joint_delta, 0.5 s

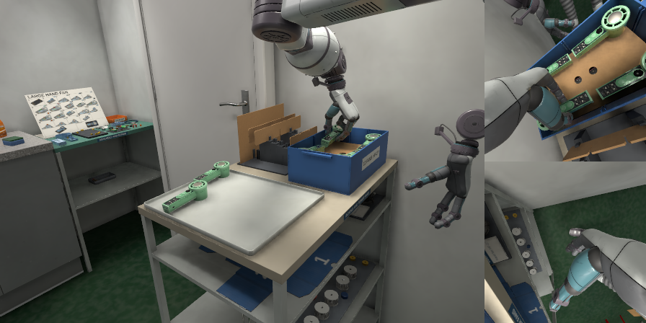R joints -17 13 -5 137 26 -97 142, 303 -120 789, 39 72 -57, -41 -42 -81, 119, tips 21 -14 152, 30 130 154, 6 130 155. L joints 101 8 -108 80 105 -65 -98, 660 -157 931, 43 0 -90, 86 30 41, 11, tips 22 -36 153, 24 -79 155, 9 -56 78. Torso joints 540. Base. Camera -59 763 1237, 78 -53 -33, -58 -81 -7

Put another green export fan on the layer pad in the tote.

R499500500500500501500500t500500500i500500500m500500500 L491499497495494507497489t502485496i502516495m500501501 B500500500
